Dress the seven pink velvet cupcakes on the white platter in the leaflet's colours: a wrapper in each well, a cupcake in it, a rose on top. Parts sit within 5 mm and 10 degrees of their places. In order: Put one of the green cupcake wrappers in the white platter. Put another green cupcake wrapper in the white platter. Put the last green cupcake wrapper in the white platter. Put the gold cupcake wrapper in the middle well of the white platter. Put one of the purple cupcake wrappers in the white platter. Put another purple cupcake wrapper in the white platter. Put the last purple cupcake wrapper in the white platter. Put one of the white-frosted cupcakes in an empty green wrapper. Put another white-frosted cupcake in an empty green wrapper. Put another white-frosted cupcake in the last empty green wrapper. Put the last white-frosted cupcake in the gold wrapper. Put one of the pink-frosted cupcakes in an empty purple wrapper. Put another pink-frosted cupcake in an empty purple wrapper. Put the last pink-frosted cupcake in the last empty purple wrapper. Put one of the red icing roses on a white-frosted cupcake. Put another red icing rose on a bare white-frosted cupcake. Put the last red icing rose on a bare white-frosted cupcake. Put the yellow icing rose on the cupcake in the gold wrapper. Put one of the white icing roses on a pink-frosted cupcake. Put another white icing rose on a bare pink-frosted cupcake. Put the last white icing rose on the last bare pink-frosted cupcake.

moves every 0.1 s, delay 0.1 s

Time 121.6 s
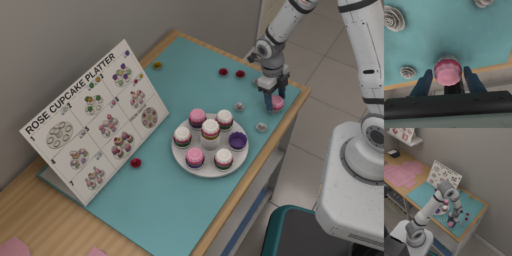C553 R572760476519597483567500574058e587621454

R500501500500500500497
hold
R500500500500500500497
hold
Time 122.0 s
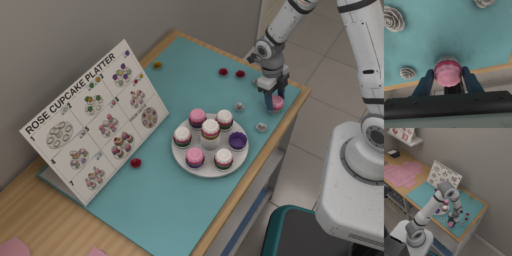C553 R572761476519597482567500574053e587621454

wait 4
R501499500500500500497
R501499500500500500496
R500500500500500500509
hold
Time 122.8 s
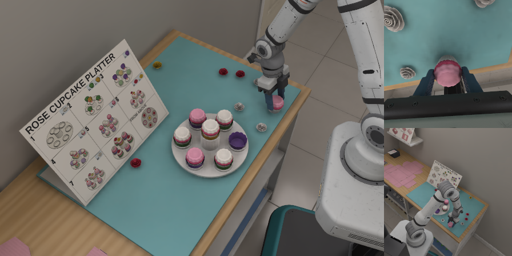C553 R572760476519597483567500574052e587621454

R500500500500500500497
hold
hold
hold
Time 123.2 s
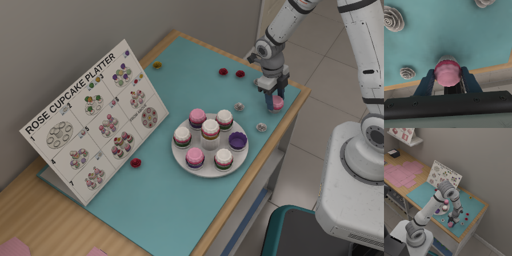C553 R572761476519597483567500574051e587621454

hold
R500500500500500500496
R500500500500500500509
R500500500500500500497
R500498500500500500496
R500492500500500500509
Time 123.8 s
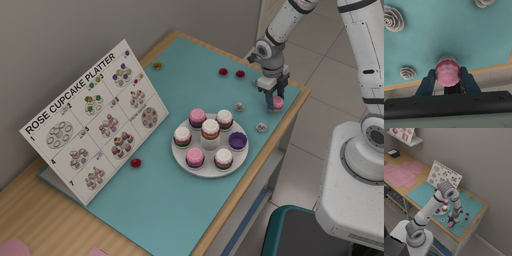C553 R572761476519597483567500574048e587621454

R499485498
R492479492
R484476484
R475476475
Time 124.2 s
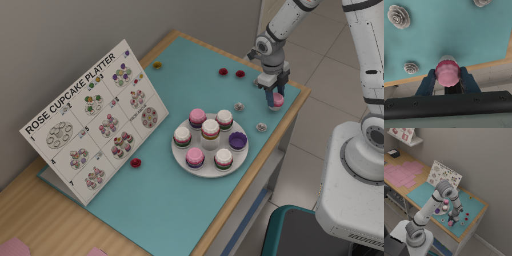C553 R571755474519597483567500574047e589617450

R469477469
R466479465
R466482463
R467489461500501501500
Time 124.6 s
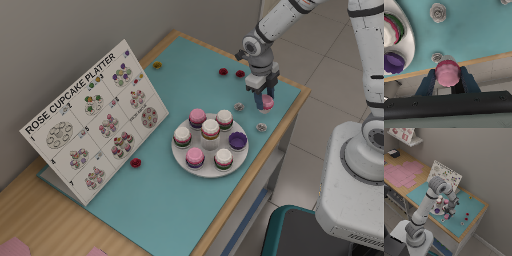C553 R559745461520597483567499574048e588612438

R467496459
R468504460
R471510463
R479511473
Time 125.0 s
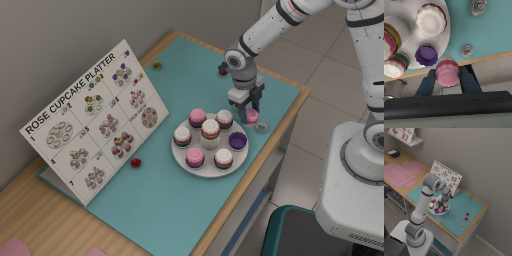C553 R545743444519597483567499574048e583612428

R488509484
R495505493
R498502498
hold
